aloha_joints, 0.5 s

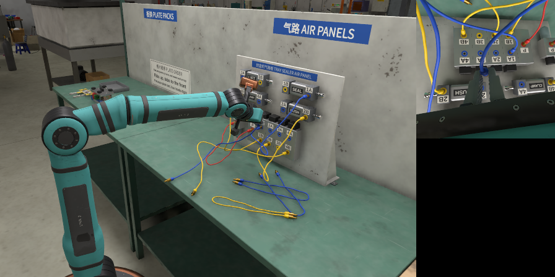R joints -8 -5 99 33 39 -50, 751 175 1117, 69 45 -58, -61 79 -11, 12. Base. Camera 214 -944 1597, 25 88 -41, 96 -28 0
[-0.141, -0.092, 1.723, 0.579, 0.682, -0.868, 0.11, 0.000, 0.000, 0.000]

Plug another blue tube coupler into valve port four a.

[-0.193, 0.029, 1.692, 0.181, 0.447, -0.388, 0.00, 0.000, 0.000, 0.000]
